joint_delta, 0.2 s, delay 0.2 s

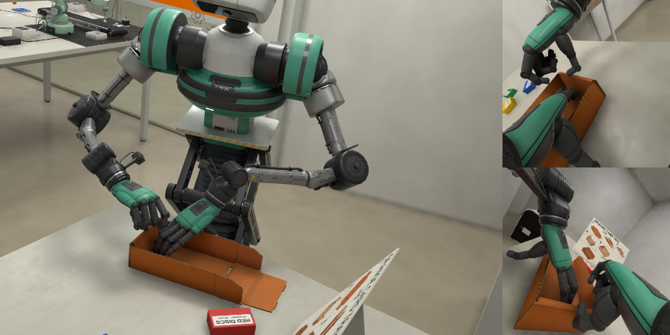R joints 28 35 -35 100 82 -45 -47, 501 -33 77, 19 41 -89, 36 81 45, 24, tips 19 19 106, 17 73 108, 7 43 74, -10 40 66, -22 40 59. L joints 31 36 -54 113 33 -61 21, 420 24 9, -7 -6 -100, -78 62 2, 96, tips 15 37 106, 21 -128 108, 4 -130 108, -13 -131 105, -31 -125 83. Torso joints 243. Base. Camera 1561 338 772, -90 -14 -41, -21 97 14

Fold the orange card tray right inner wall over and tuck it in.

R413443598440728489213505t501494500i500501500m500500500r500500500l500500500 L514481497494499483503500t500500500i501499499r500500500l500500500 B500500500
